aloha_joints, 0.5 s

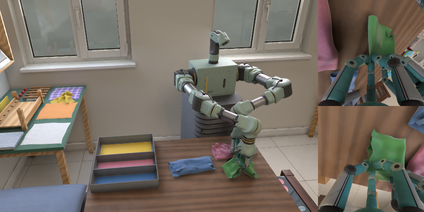R joints 93 5 -100 45 -113 102 24, 645 -68 73, 0 0 -100, -96 28 0, 3, tips 0 -7 147, 11 6 141, -6 7 147. L joints 97 9 -108 98 -139 77 120, 567 -53 75, 49 -15 -86, 67 70 26, 4, tips 0 10 147, 6 -4 147, -11 -6 147. Torso joints 238. Base. Camera 1580 -696 973, -86 18 -47, 22 98 -2
[1.700, 0.159, -1.881, 1.714, -2.421, 1.343, 2.099, 0.02, 0.000, 0.010, 0.147, 0.006, -0.004, 0.147, -0.011, -0.006, 0.147, 1.615, 0.089, -1.751, 0.787, -1.973, 1.782, 0.417, 0.02, 0.000, -0.007, 0.147, 0.011, 0.006, 0.141, -0.006, 0.007, 0.147, 0.238, 0.000, 0.000, 0.000]

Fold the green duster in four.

[1.726, 0.161, -1.865, 1.722, -2.396, 1.361, 2.084, 0.00, 0.000, -0.003, 0.140, -0.011, 0.006, 0.136, 0.005, 0.003, 0.137, 1.640, 0.086, -1.755, 0.786, -1.964, 1.805, 0.380, 0.14, 0.000, 0.018, 0.129, -0.007, -0.004, 0.130, 0.024, -0.014, 0.120, 0.238, 0.000, 0.000, 0.000]
